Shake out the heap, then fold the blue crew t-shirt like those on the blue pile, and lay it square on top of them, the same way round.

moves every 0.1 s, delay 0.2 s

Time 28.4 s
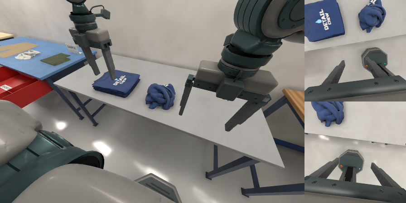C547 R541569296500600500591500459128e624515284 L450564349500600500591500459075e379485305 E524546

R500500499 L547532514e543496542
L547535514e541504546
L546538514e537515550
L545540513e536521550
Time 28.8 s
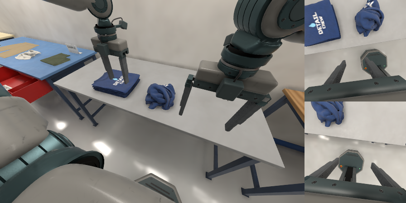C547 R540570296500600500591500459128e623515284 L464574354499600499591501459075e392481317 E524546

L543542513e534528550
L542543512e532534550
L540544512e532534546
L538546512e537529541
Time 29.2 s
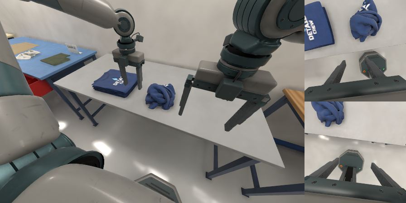C547 R540570296500600500591500459128e623514284 L478587359499600499591501459075e404488332 E524546

L536548511e539527536
L534549511e536534536
L532551510e534536533
L526546509e531531527
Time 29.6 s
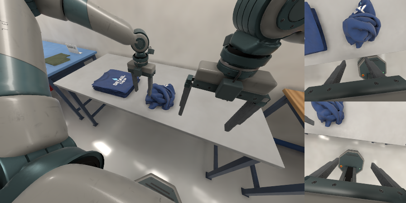C547 R540570296500600500591500459128e623514284 L489603363499600499591500459075e416498345 E524546

L520538507e527524520
L513525504e518516513
L507513501
hold
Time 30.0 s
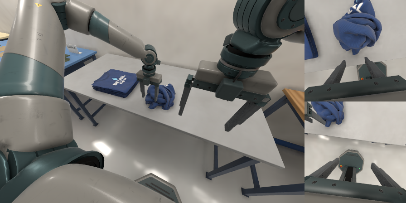C547 R540570296500600500591500459128e622514284 L497616365500600499591500459075e424506352 E524546

hold
hold
hold
hold
hold
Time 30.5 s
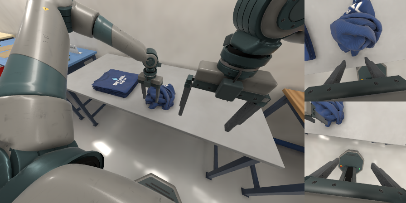C547 R540570296500600500591500459128e623514284 L497618366500600500591500459075e425507353 E524546

L500498498
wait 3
L501501499500500500485
L502512500
L503525502
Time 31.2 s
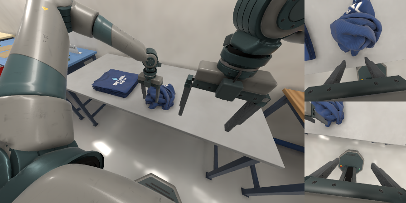C547 R540570296500600500591500459128e623514284 L497618366500600500591500459071e425507353 E524546

L503535503
L503536504501500500500
L503527502
hold
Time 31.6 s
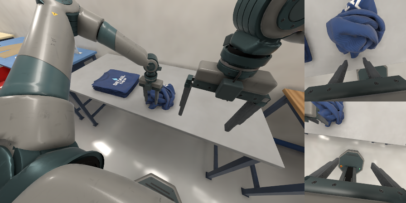C547 R540570296500600500591500459128e623514284 L498627367500600500591500459060e429511355 E524546

L501504499
hold
hold
hold
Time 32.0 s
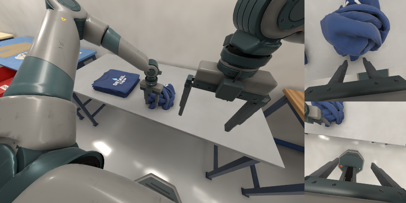C547 R540570296500600500591500459128e623514284 L499631367500600500591500459060e430513357 E524546

L500501499
L500503499
L500505499
L500506499
L500506499
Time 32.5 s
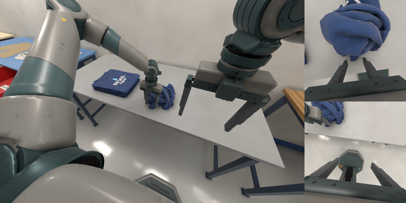C547 R540570296500600500591500459128e623514284 L499632367500600500591500459060e431514357 E524546

L500506499
L500507499
L500507499
L500507499
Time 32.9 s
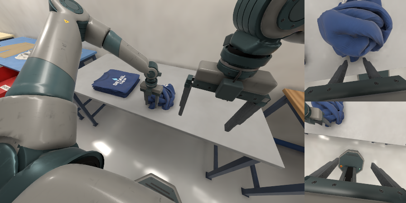C547 R540570296500600500591500459128e623514284 L499634367500600500591500459060e431515357 E524546

L500507500
L500507499
L500507499
L500506499
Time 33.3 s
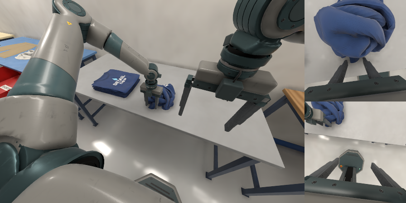C547 R540570296500600500591500459128e623514284 L499637367500600500591500459060e432516358 E524546

L500506499
L500506499
L500507499e502509503
L500507499e502509503
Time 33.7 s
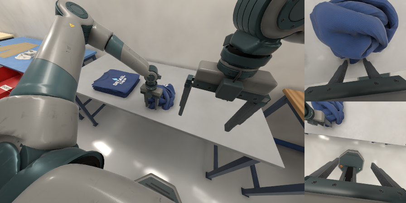C547 R540570296500600500591500459128e623514284 L499639367500600500591500459060e433518359 E524546

L499506499e502509503
L499504499e502506502
Le502505502
L500500499
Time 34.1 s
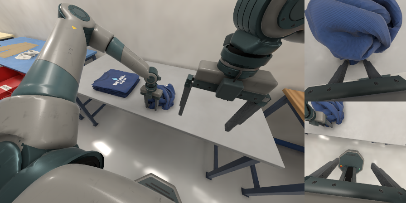C547 R540570296500600500591500459128e623514284 L498641367500600500591500459060e433520359 E524546

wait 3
L500500499
L500503499
L500505499
L500499499
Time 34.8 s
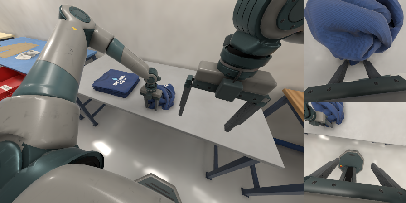C547 R540570296500600500591500459128e623514284 L498642367500600500591500459060e433520359 E524546

hold
hold
hold
hold
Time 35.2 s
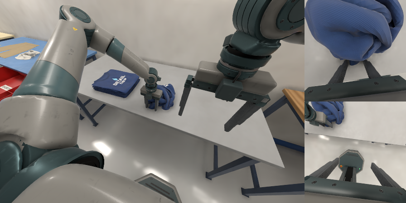C547 R540570296500600500591500459128e623515284 L498642367500600500591500459060e433520360 E524546

hold
L500499499500500500460
L500499499500500500460
L500499499500500500460
L501500499500500500490
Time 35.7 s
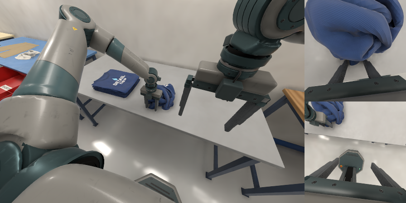C547 R540570296500600500591500459128e623514284 L498642367500600500591500459040e433520359 E524546

L500500499500500500491
L500499499500500500493
L500499499500500500495
hold
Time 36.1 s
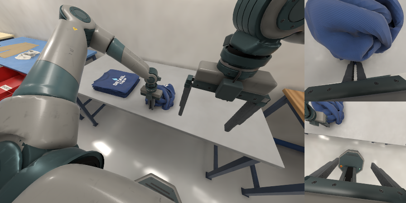C547 R540570296500600500591500459128e623514284 L498642367500600500591500459006e433520359 E524546

hold
hold
R509503502501499500500 L502488500502500499500
R518507505502497500500 L504475501504500498490
R530513509502495499500 L507457504507500497500
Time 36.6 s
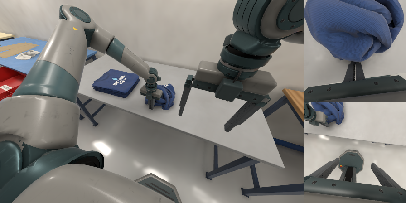C547 R540570296500600500591500459128e623515284 L499641367500600500591500459005e433520359 E524546

R539517511503494499500 L510445505509500496500
R544519514504493498500 L512437506510500495500
R545520515504492499500 L514435507510500495500e483472484
R543519515504492498500 L515434508511500495500e481480486
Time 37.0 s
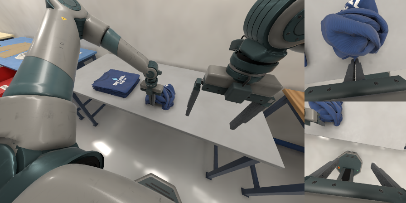C547 R551575300501600503593500465128e632522279 L501626369504600509591500459004e430509355 E524546

R541519514504492498500 L516434508511500495500e483480486
R537519514505493498500 L517434509512502494500e487477484
R535518513507493498500 L519434509512504493500e489475483
R533517512508493498500 L522434510513506492500e490476483
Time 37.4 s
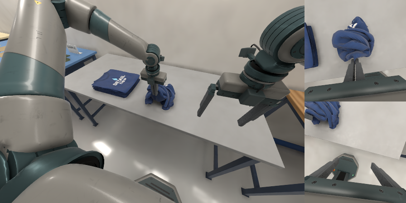C547 R564581305501600507596501473128e641532271 L506605372510597521591500458004e424501349 E524546

R532517512509493498500 L524435511513508491500e490478483
R530516512510493498500 L527436512514509491500e492481485
R529516512510493498500 L529436513514509490500
R527515511510493498500 L530437512514509490500e493493492
